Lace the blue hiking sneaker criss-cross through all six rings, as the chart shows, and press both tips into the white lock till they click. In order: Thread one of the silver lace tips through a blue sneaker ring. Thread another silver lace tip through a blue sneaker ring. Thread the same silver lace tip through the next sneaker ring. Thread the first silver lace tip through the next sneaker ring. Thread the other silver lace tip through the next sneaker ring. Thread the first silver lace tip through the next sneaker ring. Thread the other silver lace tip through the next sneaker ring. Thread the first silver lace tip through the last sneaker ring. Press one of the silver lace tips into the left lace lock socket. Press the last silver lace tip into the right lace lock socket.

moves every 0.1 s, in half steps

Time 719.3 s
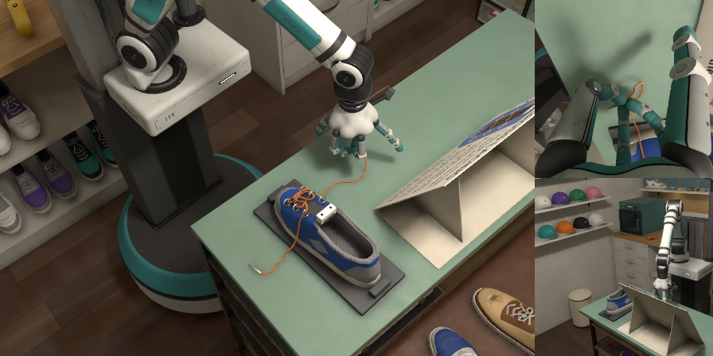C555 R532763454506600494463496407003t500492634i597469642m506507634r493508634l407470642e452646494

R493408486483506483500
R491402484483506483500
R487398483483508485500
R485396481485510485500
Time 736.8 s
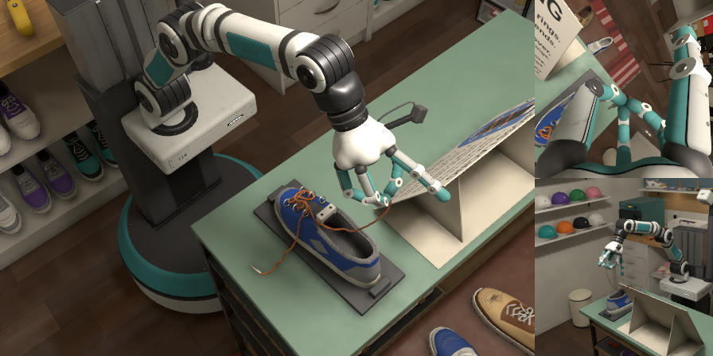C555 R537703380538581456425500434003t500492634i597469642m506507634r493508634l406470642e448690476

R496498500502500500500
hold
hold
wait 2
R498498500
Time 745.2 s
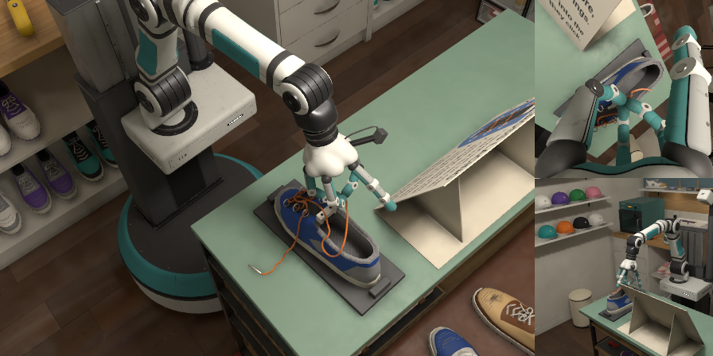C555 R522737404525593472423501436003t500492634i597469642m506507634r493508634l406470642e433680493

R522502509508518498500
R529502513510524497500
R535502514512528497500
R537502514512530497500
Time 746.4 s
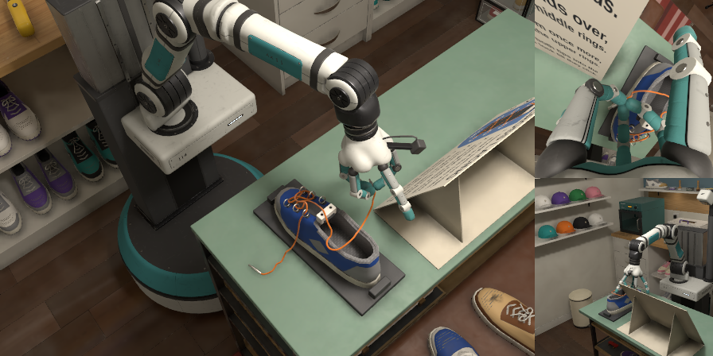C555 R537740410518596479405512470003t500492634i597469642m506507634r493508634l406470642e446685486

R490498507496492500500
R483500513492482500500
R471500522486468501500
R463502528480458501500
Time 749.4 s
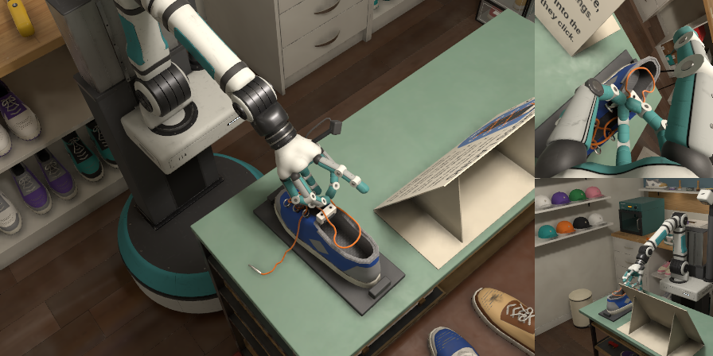C555 R515746409554567449428504430002t500492634i596469641m506507634r493508634l405469642e414676512

R496510504507496512500
R498508504507500516500
R498508502503506518500
R498504502501508516500
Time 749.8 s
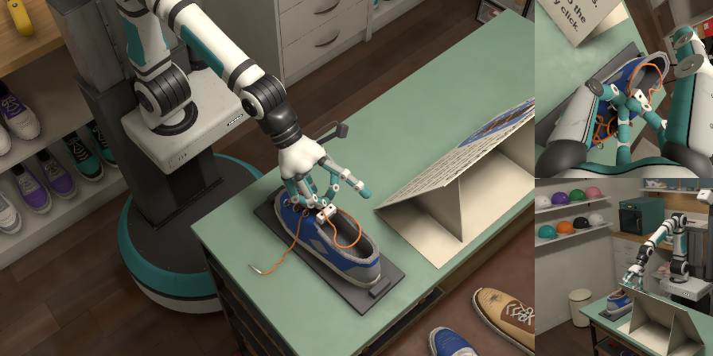C555 R514748409546574451427499431002t500492634i596469641m506507634r493508634l405469642e416676510

R498504502501506514500
R498500500501506512500t500504497l499500500
R498500500500504508500i502499500l498499499
R498500500500502504500i502499499l497499499
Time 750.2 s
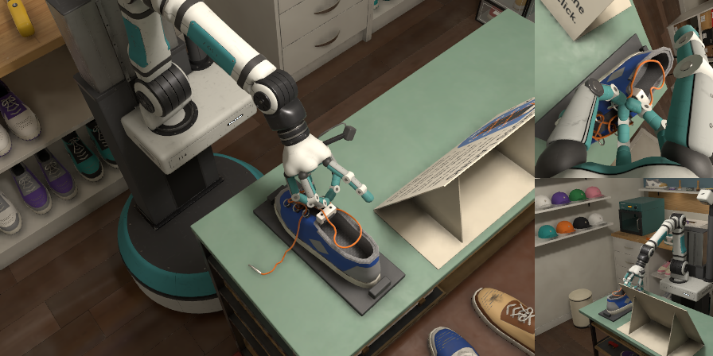C555 R514749409537578449425493434002t500492634i597469641m506507634r494508634l403468641e418676508

hold
hold
Ri501500499l499500499
hold
hold
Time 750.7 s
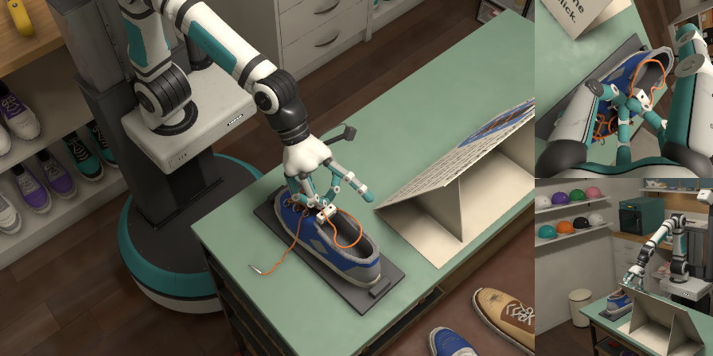C555 R514749409536578449425492434002t500492634i599468640m506507634r494508634l401468640e418676508

hold
hold
R498500500
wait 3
R498502502500502506500
R498502502499504512500
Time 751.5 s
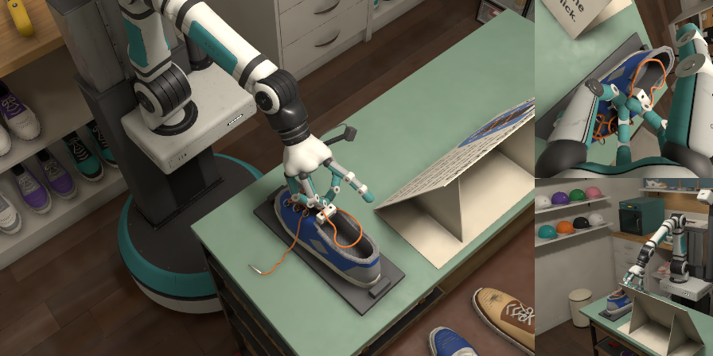C555 R514750409535579449425491435002t500492634i599468639m506507634r494508634l400467639e419676507

R500500502498504508500t500501498i504498498m498499498r502498498l497499498
Rt500497498i510497493m500502498r499501498l491497493
Rt500494499i512496491m501505499r497503499l488496491
R496500500t500494499i510497492m501505499r497503499l490497492
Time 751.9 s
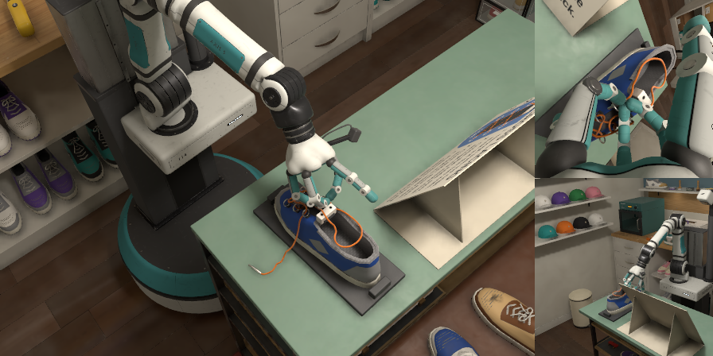C555 R514750410531580448424488436006t500489632i607465634m508508633r494509633l393465634e420676507

Rr497503500
R498498500500502502500t500499500i502499498r497502500
R498500500497508512500
R500502500495514520500r497501500
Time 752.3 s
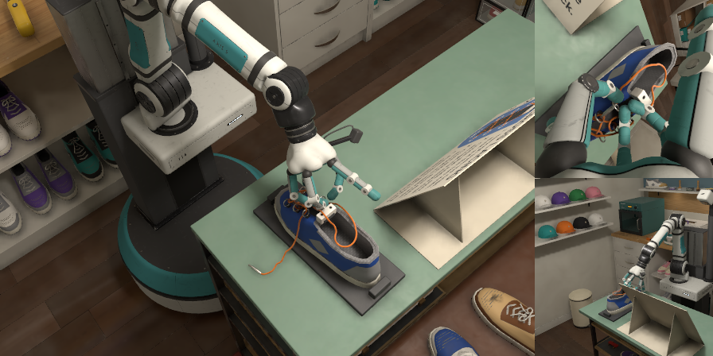C555 R514750409528580447423486437013t500486632i613463629m508512632r492512632l388464630e421676506

R502500500495512514500
Rr497499501
hold
R496498500
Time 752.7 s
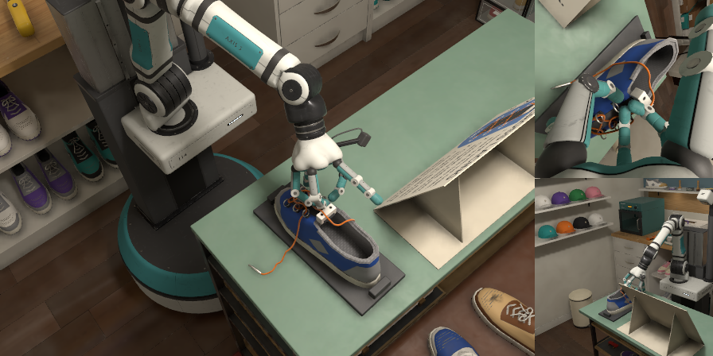C555 R514750409518581444421477443013t500486632i613463629m508512632r492513632l388464630e424676504

Rr498498501
Rr498498501
Rr498497501
hold
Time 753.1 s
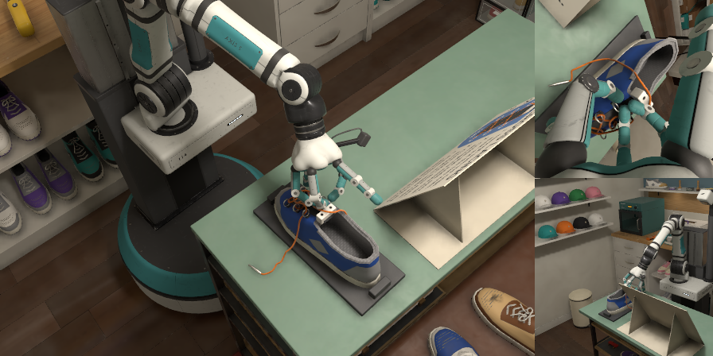C555 R514750409518581444421477443013t500486632i613463629m508512632r492513633l388464630e424676504

hold
Rr497498500
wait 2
R496494502
R494488506
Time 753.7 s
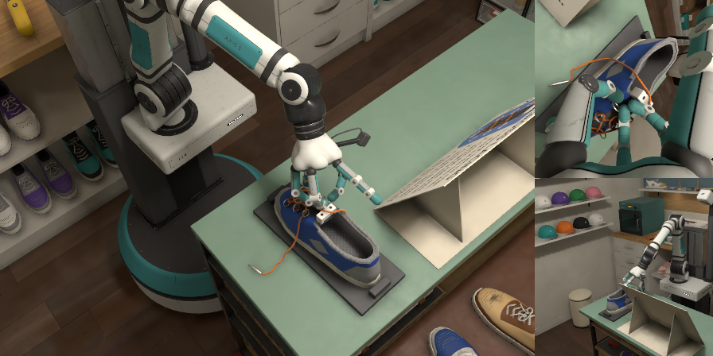C555 R514750409518581444421477443012t500486632i613463629m508512632r492512633l388464630e424676505

R497476520506502498500
R500464538514508493500r498498499
R507460558523514489500r499499499
R516462573533520484500r502501499
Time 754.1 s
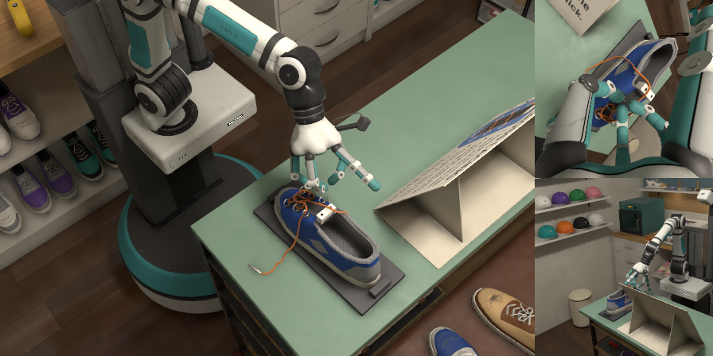C555 R515744418519585451417487446013t500486632i613463629m508512632r489510633l388464630e421676507

R520470581539526484500
R522480581543530486500r502501500
R520502579542536492500
R514532575540544502500
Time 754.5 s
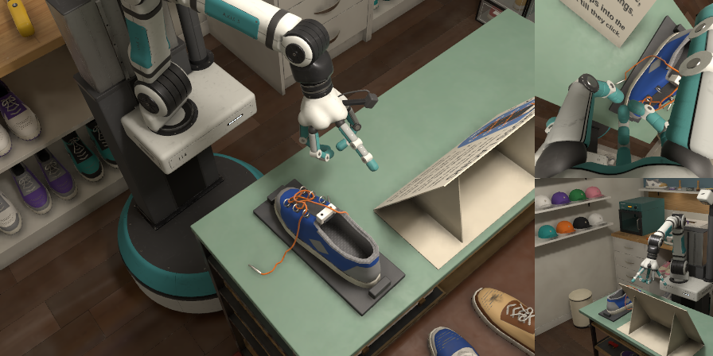C555 R520740436519595473406509466012t500486632i613463629m508512632r492511632l388464629e422676507

R510554570539546510500
R507564560535546512500
R502566544529540513500
R497564524527532513500
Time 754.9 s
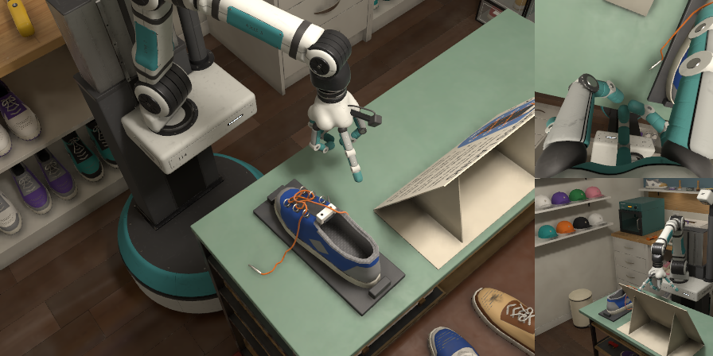C555 R522752449507599492400507498012t500486632i613463629m508512632r492511632l388464629e430677503

R492564506527524511500
R488564495524516509500
R487554491520512507500
R492536492514508503500
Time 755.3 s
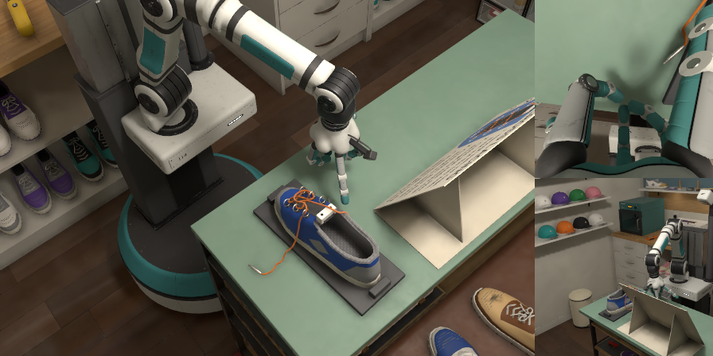C555 R520768450498599512401496516012t500486632i613463629m508512632r492511632l388464630e438680496

R496516498506504502500
R496504500
hold
hold
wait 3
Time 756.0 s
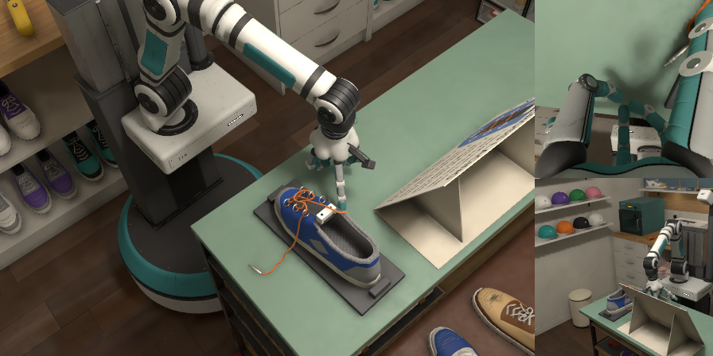C555 R519770450498599515402495518012t500486632i613463629m508512632r492511632l388464630e439681495

R496502498
R496506496
R496512496
R494514496
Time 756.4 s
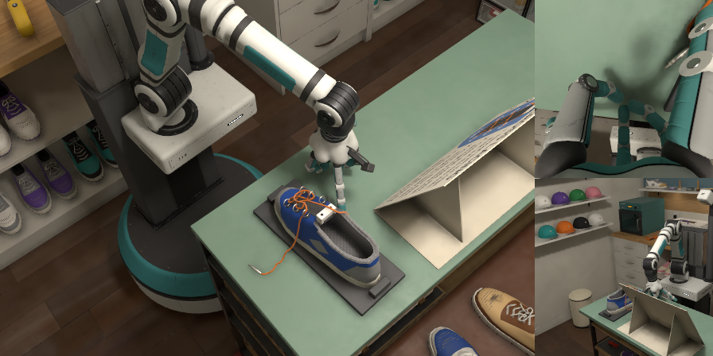C555 R519773450497599515402495518012t500486632i613463629m508512632r492511632l388464630e439681495

R494514498
R496514498
R498510500
R498506500
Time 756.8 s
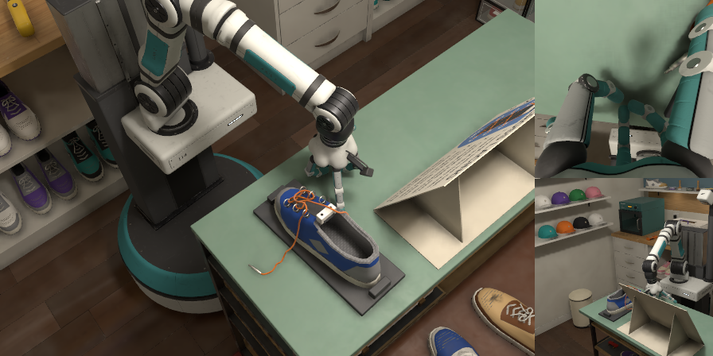C555 R519775449497599515402495518012t500486632i613463629m508512632r492511632l388464630e440681494

hold
hold
hold
R500498504
R503498510
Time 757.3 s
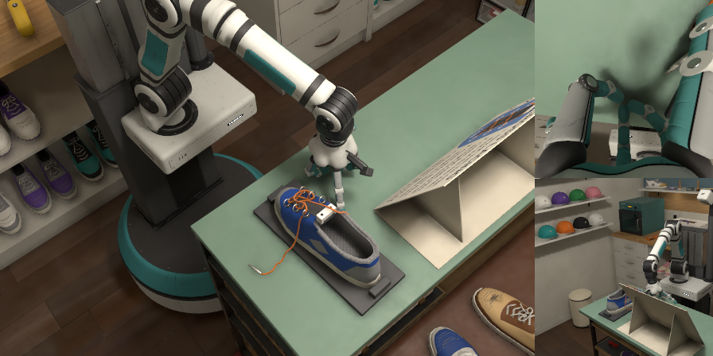C555 R519776449498599514402495518012t500486632i613463629m508512632r492511632l388464630e440681494

R507498518
R511498525
R514498529i499501501
R512498529i498501501
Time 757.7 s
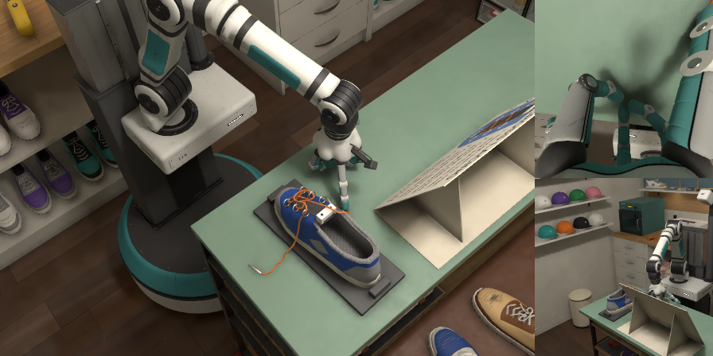C555 R522776455497599514402495518012t500486632i614463628m508512632r492511632l388464630e441681496

R510498530502498500500
R506500532502496500500
R500500536502494498500i499500501
R496498540502494498500i497500503
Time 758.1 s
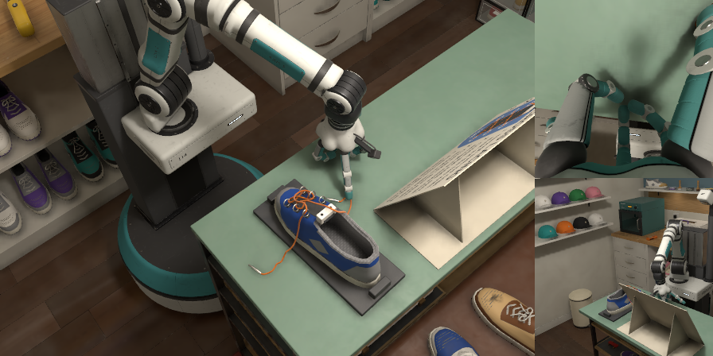C555 R523776462497599515401495515012t500486632i613464628m508512632r492511632l388464630e440681498

R494498540500492500500i497500503
R494498542500490500500i497500503
R494500542502492500500
R494498538502492500500
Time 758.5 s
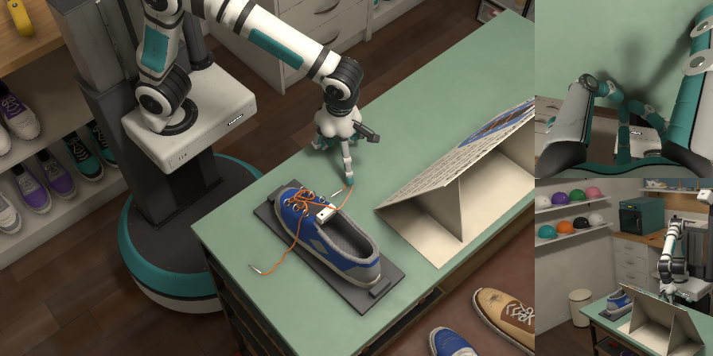C555 R523776471497599514401495509012t500486632i613463629m508512632r492511632l388464630e437679501

R493498528502494500500
R495500518502496500500i498501502
R497500510
hold
